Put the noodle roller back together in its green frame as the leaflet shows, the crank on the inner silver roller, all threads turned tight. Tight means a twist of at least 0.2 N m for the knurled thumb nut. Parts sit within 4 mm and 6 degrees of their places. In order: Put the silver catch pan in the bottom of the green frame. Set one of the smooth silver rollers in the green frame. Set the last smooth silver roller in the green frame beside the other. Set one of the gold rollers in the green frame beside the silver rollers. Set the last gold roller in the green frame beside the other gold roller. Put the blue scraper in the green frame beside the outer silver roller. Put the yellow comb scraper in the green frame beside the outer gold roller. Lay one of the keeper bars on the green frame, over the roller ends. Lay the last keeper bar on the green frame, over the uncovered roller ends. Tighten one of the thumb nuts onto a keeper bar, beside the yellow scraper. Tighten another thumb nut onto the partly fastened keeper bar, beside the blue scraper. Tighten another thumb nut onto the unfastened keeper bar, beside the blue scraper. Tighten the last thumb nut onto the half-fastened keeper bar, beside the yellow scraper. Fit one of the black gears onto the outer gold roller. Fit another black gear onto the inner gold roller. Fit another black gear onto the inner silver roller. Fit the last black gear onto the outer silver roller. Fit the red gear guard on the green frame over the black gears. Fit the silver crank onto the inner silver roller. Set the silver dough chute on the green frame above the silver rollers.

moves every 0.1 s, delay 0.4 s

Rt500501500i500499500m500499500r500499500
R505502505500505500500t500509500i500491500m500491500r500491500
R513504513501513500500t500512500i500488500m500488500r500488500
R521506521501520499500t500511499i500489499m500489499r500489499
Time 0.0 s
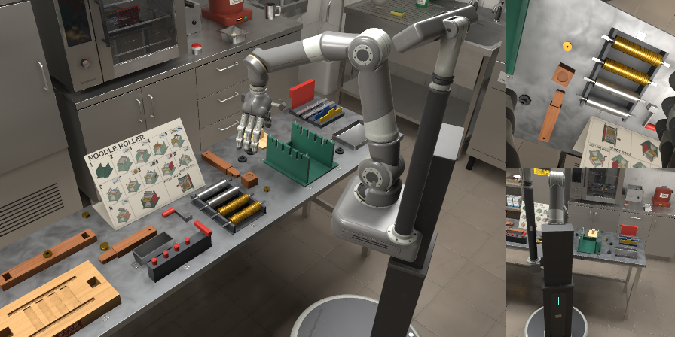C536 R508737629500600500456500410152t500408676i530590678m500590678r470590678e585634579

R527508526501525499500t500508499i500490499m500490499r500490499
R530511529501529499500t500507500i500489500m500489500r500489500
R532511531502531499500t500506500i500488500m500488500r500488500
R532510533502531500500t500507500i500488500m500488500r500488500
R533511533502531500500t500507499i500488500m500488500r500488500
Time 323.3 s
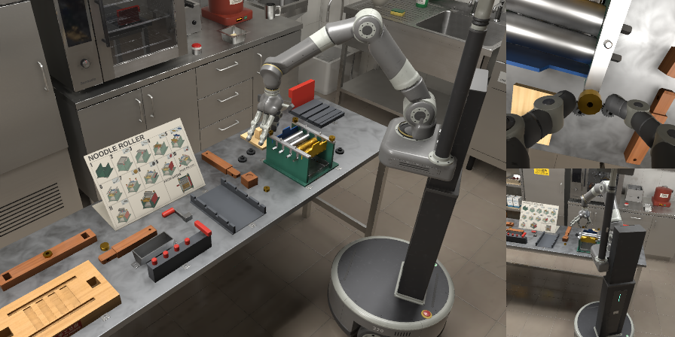C536 R522773694500600500453500411031t500472676i530625657m500526678r470624657e605652678

R500500500500472499500t500502499i500499500m500497499r500500499e500501504
R500500500500490500500t500509498i500498502m500487496r500496503
Rt500516495i500493506m500477491r500493505
Rt500518493i500492506m500473488
R500500500500504500500t500517494i500492506m500476490r500492506
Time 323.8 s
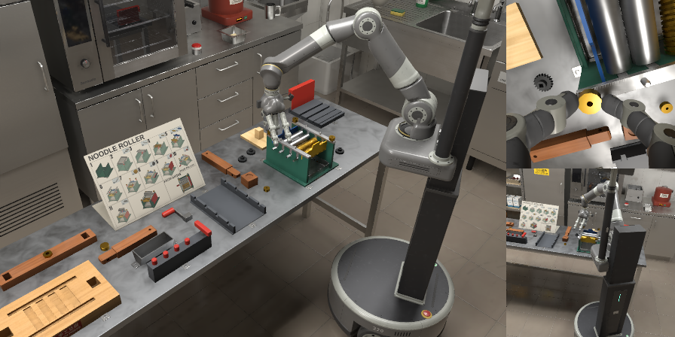C536 R522773694500600500543500410022t500476675i530622659m500521677r470622659e607653685

R500500500500523500500t500515495i500492506m500478491r500492505
R500500500500542500500t500513495i500492505m500480492r500492505
R500499500500550500500t500512496i500492505m500482493r500492505
R500499500500552500500t500511496i500492505m500483494r500493504
R501500500500552500500t500510497i500492505m500484495r500494504
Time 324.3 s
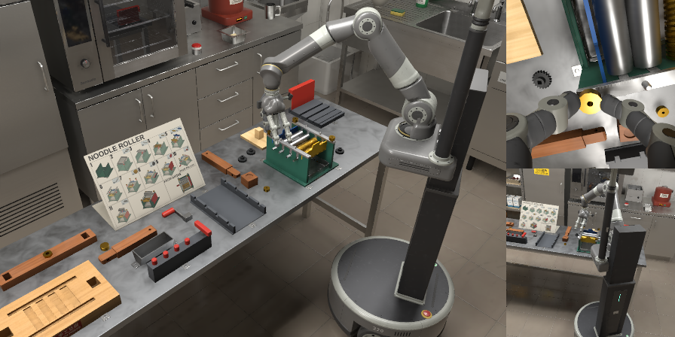C536 R522773694500600500540500408019t500477675i530614665m500520677r470614665e607653685

R501500500500552500500i500492504m500485495r500494504
R500500500500552500500t500509497i500495502m500485495r500494503
R499500501500552500500t500508497i500497501m500486495r500493504
R498500503500552500500t500507498i500496502m500489496r500494503e496501484
R500500502500552500500t500506498m500490496
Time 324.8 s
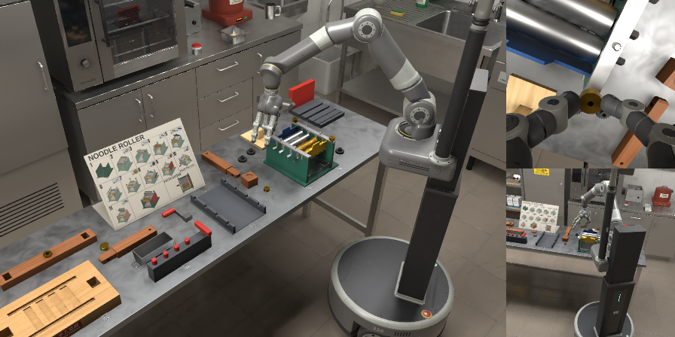C536 R522772694500600500448500415021t500477675i530602673m500521677r470603672e605652679

R501500500500552500500t500505499m500491497
R501501499500552500500t500506498m500489496
R501501500500551499500t500506498m500487496
R500500500500551499500t500506498
R500500500500552500500m500488496
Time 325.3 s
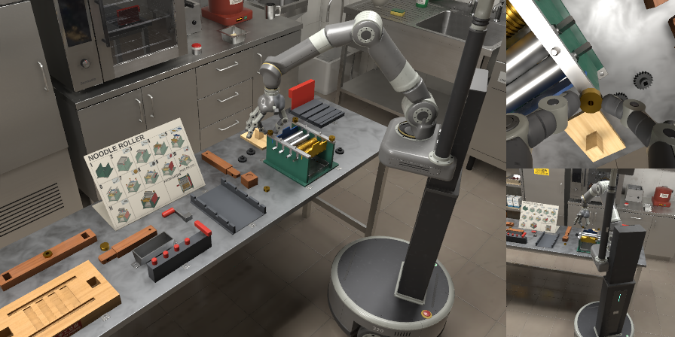C536 R522772694500600500400500497022t500477675i530595676m500522678r470595676e604652671

R502501502501552500500
R504501502500552500500
R502500500500552500500t500504499m500492498e495506480
R500500500500552500500t500501499m500497499
R498500499500544500500t500500499m500501500
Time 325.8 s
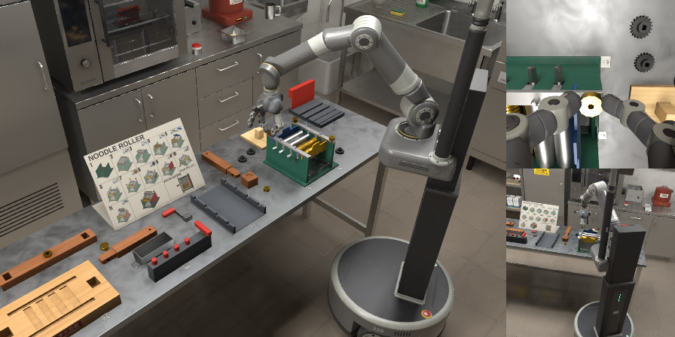C536 R521772694500600500443500582020t500478675i530595677m500521678r470595676e601654663

R499501499500508500500t500499500m500502500
R500500500500469500500t500497500m500503500
R500500500500451500500
R500500500500449500500
R500500500500449500500
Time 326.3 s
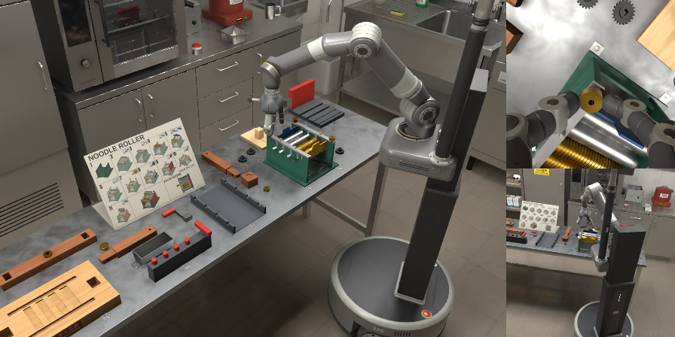C536 R522772694500600499525501597023t500477675i530595677m500523678r470595676e599657653

R500499500500449500500i500504498r500504498
R500499501500449500500t500499500i500517491r500515492
R500500501500450500500i500517491r500517491
R500500501500450500500t500498501i500516490r500516491
R501500500499450500500i500511492m500501500r500514490
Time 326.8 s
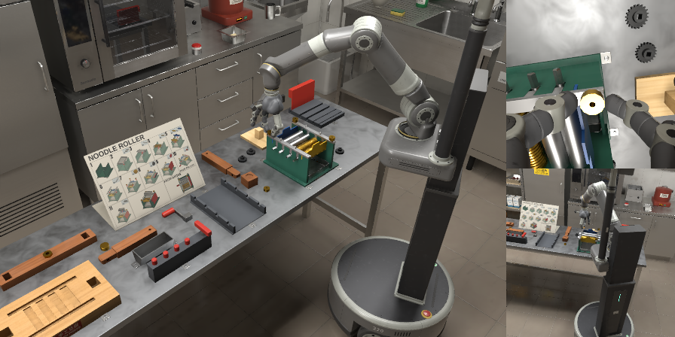C536 R522773694500600500439500579028t500474675i530595677m500525678r470595676e601654661

R501500500499450500500i500510492r500511491
R500500500500450500500i500509492r500508493
R500500500500449500500i500507494r500506495e502499510
R500500500500449500500
R500500500500450500500
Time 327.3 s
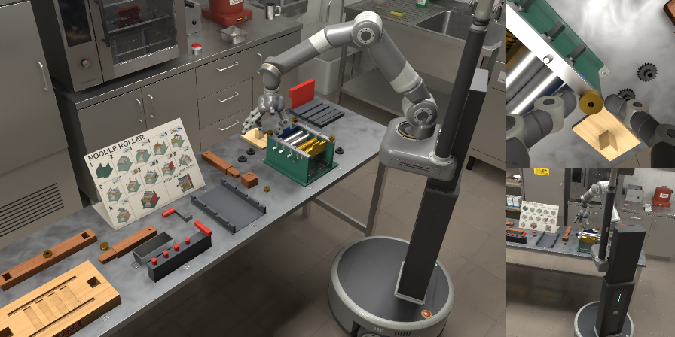C536 R522773694500600500401500485030t500472676i530617663m500526678r470619662e604652672

R500500501500454500500
R500501501500472500500
R499503500500490500500
hold
hold
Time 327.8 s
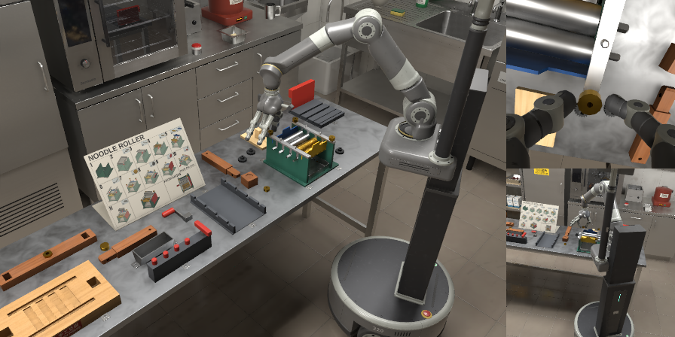C536 R522773694500600500455500411031t500472676i530624657m500526678r470625657e605652678

hold
Rt500504500m500496500
Rt500505500m500495500
Rt500505500
Rt500505500m500495500
Rt500500499m500495500
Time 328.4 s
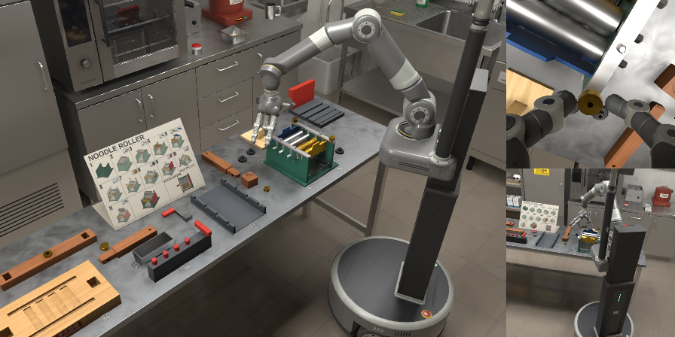C536 R522773694500600500464500407031t500472676i530624657m500526678r470625657e605653679

Rt500505498i500499501m500493497r500499501
Rt500514495i500494505m500480492r500495504
Rt500523491i500493506m500469485r500493506
R500500500500502500500t500524490i500492506m500467484r500493506
R500500500500513500500t500524490i500492506m500466483r500492506
R500499500500525500500i500492506r500492506
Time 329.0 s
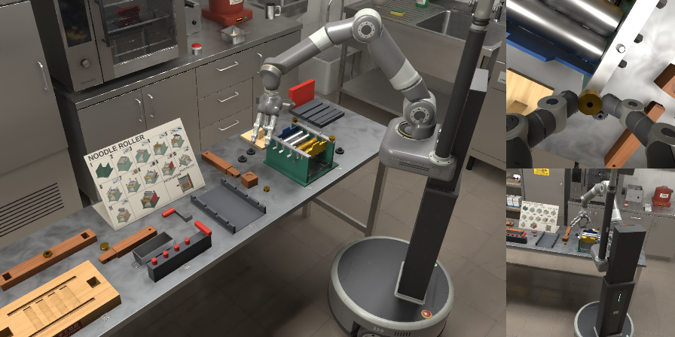C536 R522773694500600500463500407021t500476676i530624657m500520678r470624657e605653679

R500499499500531500500i500492505r500492506
R500500499500532500500i500492505r500492505
R500500499500532500500i500492505r500492505
R500499499500530500500i500492505
R500500499500519500500i500492505r500494504
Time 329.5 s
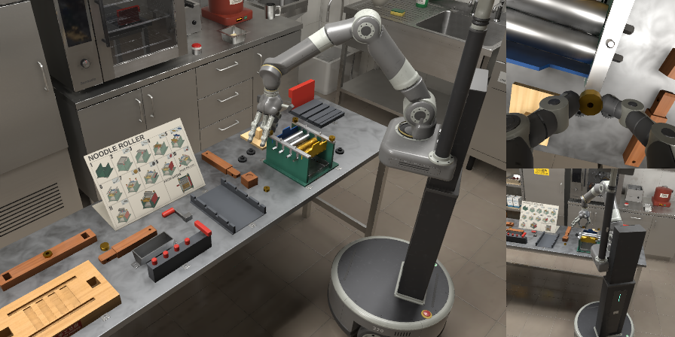C536 R522773694500600500441500419019t500477676i530612667m500520677r470613667e604653678

R501500497
hold
Ri500498501r500500499
R502500496500502500500
R502500496500513500500i500499500r500501499
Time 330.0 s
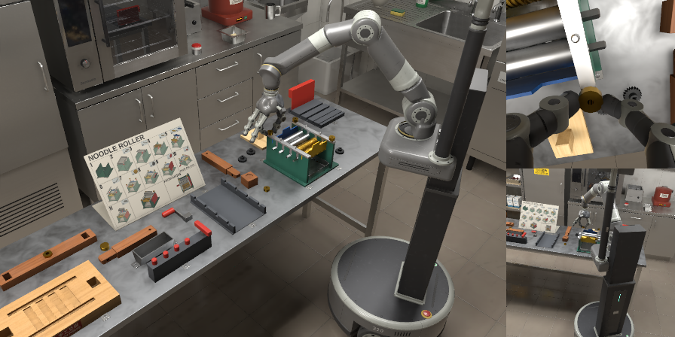C536 R522773695500600500411500454018t500478676i530600674m500519677r470603673e604653674

R501500496500522499500r500496502
R501500495499516499500
R501500494499506500500i500498501
hold
hold
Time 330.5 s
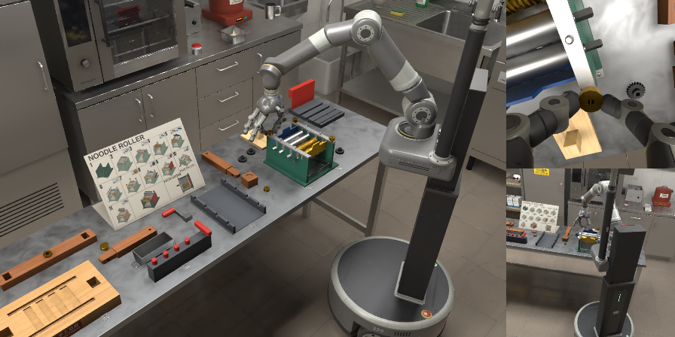C536 R522773695500600501406500466018t500478676i530597676m500519677r470602673e604653673

R501500495500512499500r500498500
R501500495500523499500
R501500496500517500500
hold
R500500498
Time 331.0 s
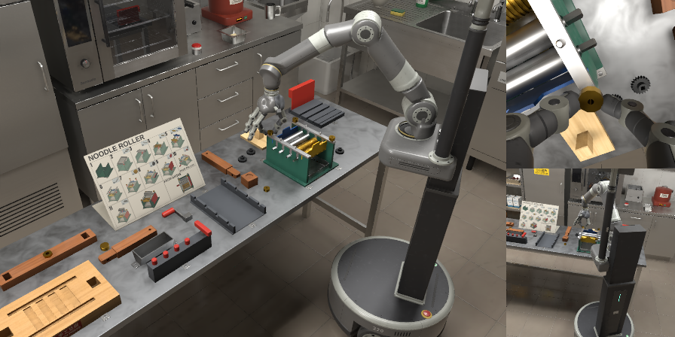C536 R522773695500600500403500477018t500478676i530595676m500519677r470597676e603653672

hold
R500500499
hold
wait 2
R500500500
hold
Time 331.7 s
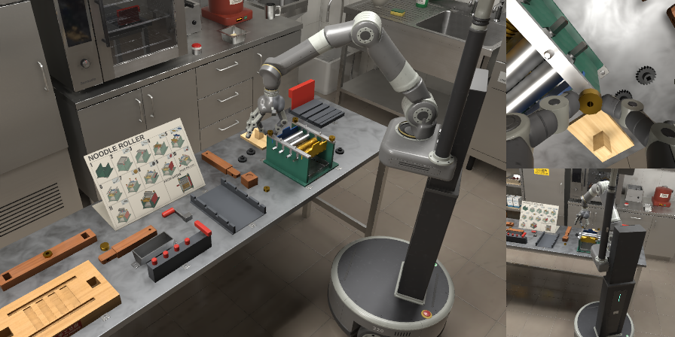C536 R522773695500600500400500496018t500478676i530595676m500519677r470595676e603653671

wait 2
Rt500522490i500499500m500468485r500499501
Rt500511496m500484494
Rt500499500i500501500m500499500r500500499
Rt500498500i500501500m500501500r500500499
Rt500497500m500502500
Rt500497500m500503500r500501500
Rm500503500
Rt500498500
Ri500513493m500502500r500512494
R500500499500487500500i500517490r500520489
R500500499500466500500i500517490
R501499499500453500500i500515490m500501500r500515490
R501499500500450500500i500513490r500511491
R500500500500450500500i500509492r500509493
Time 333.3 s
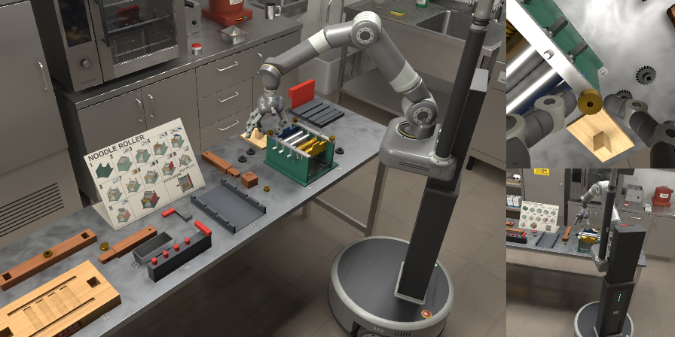C536 R522773695500600500400500494029t500473676i530601674m500525678r470601673e603653671

R500500500500450500500i500506495
R500500500500463500500i500503497
R500500501500484500500
R500500500500497500500
Ri500502498
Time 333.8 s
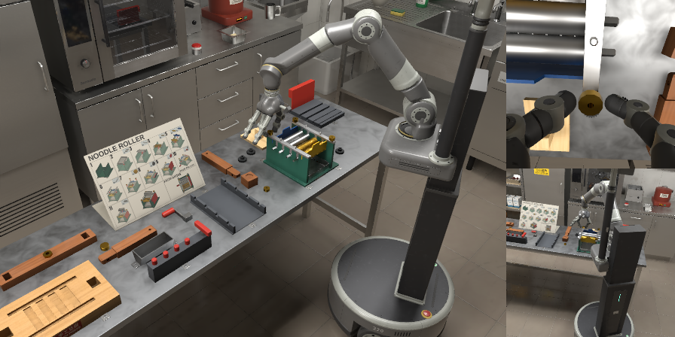C536 R522773694500600500434500424030t500472676i530621660m500526678r470622659e605652677

Ri500503497
Rr500500499
Rt500505500i500504496m500496500
hold
Rt500505500m500496500
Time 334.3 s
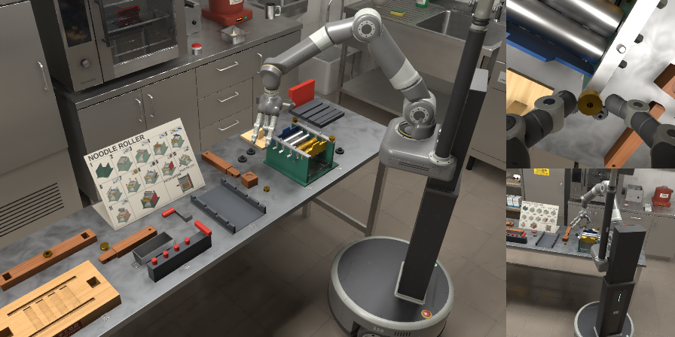C536 R522773694500600500463500407030t500472676i530621661m500526678r470624657e605653680

R500500500t500500499m500495500
Rt500502500m500499500
Rt500511496i500503498m500486495r500503497
Rt500520492i500499501m500474488r500499500
Rt500525489i500495504m500466483r500496503
R500500500500503500500i500491507r500495504
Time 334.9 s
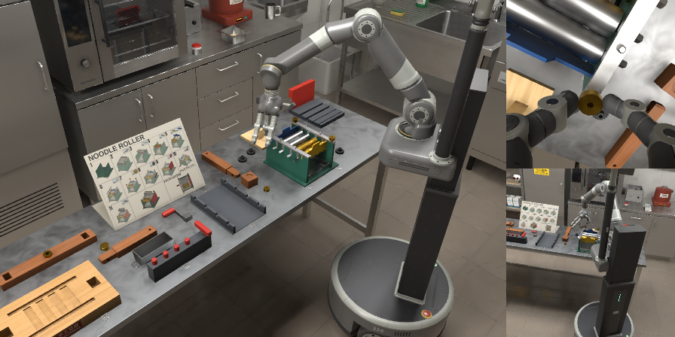C536 R522773694500600500463500407024t500475676i530620661m500522678r470619662e605653680

R500499500500514500500i500491507r500496503
R500499500500525500500i500492505r500497502
R500499500500530500500i500494504
R500499500500531500500
R500499500500531500500t500522491i500494503r500497502
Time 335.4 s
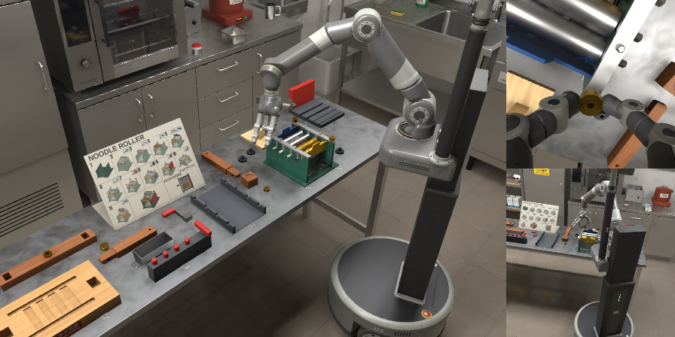C536 R522774694500600500454500411019t500478675i530613666m500520677r470611668e605653679

R500500499500528500500
R500500499500518500500
Ri500494503
hold
Ri500494503
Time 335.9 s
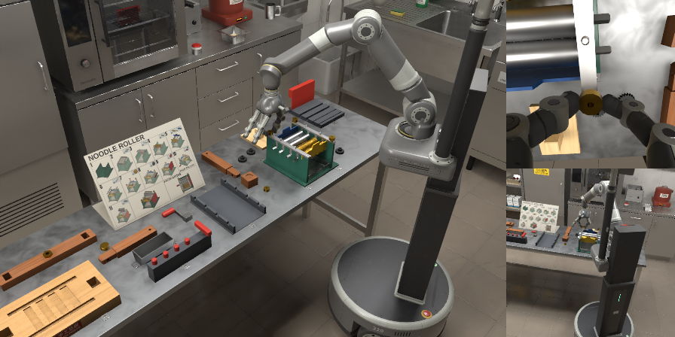C536 R522773695500600500414500449019t500478675i530603672m500520677r470607671e604653676

R502500496500503499500
R502500496500514499500
R502500496499521500500
R501500495499515500500
hold
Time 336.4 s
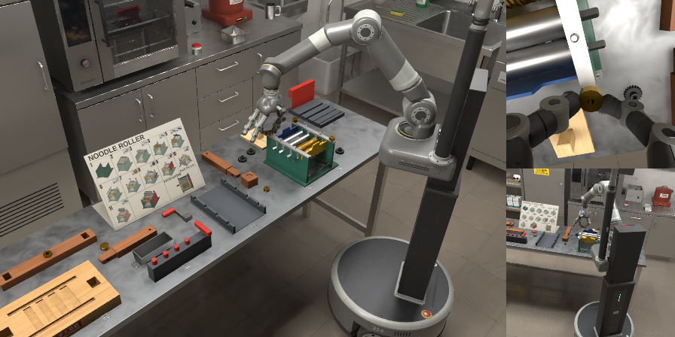C536 R522773695500600500411500455018t500478675i530597675m500520677r470606671e604653675

R501500494
hold
R501500494500503500500
R501500494500514500500
R501500494499522499500e497501489
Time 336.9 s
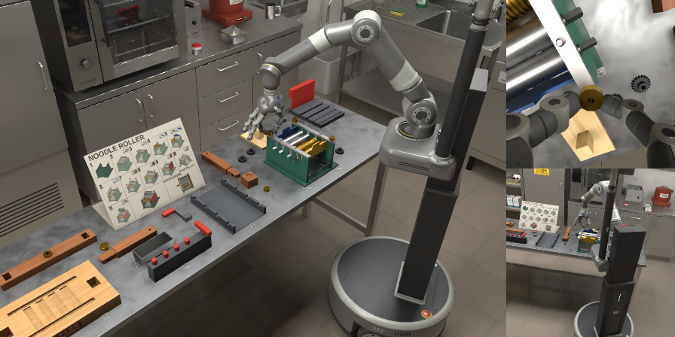C536 R522773696500600500403500475018t500478675i530596676m500519677r470606671e603653674

R501500494499515499500
R500500496500505500500
hold
hold
R500500499500500500500
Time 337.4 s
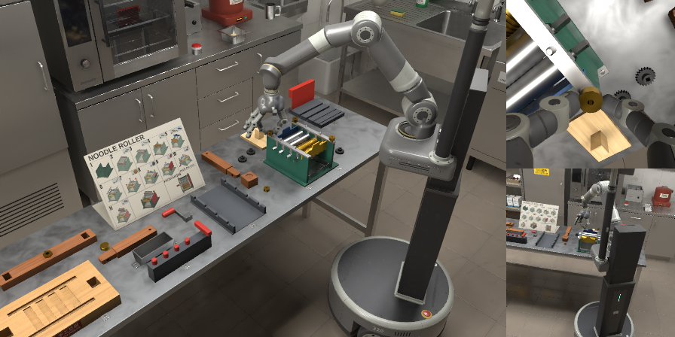C536 R522773695500600500400500496018t500478675i530596676m500520677r470606671e603653671

hold
hold
hold
R500500500
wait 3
Rt500520492i500499500m500470487
Rt500509497m500486495
Rt500499500i500501500m500500501
Rt500498500i500501500m500501500
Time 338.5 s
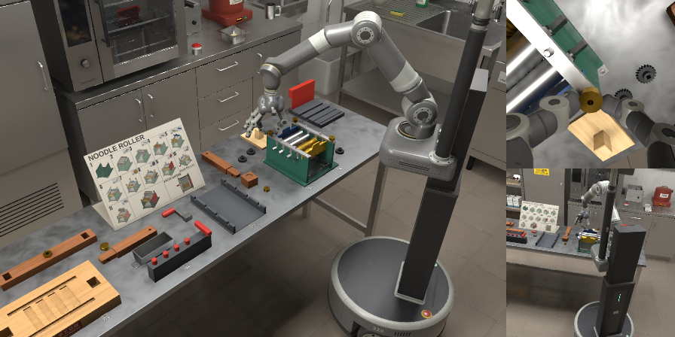C536 R522773695500600500400500497019t500478675i530595676m500520677r470606671e603653671

Rt500497500m500503500
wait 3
Rt500498500i500513493m500501500r500508494
R500500499500485500500i500517490m500502500r500510493
R500500497500464500500t500498500i500516490r500510492
R501500498500453500500i500515490r500511492
R501499499500451499500i500513490r500509492
R500499500500451499500
R499500500500451500500i500505495r500504496
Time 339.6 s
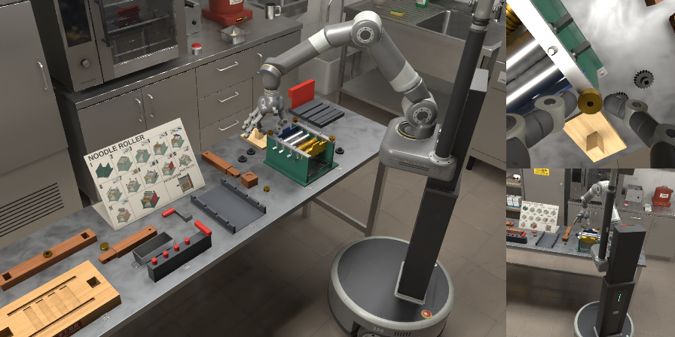C536 R522773695500600500402500481028t500473676i530609669m500524678r470614666e603653671

R500501501500451500500
R501500501500452500500i500502499
R500500500499466500500
R500500500500486500500r500501500
R500500500500498500500
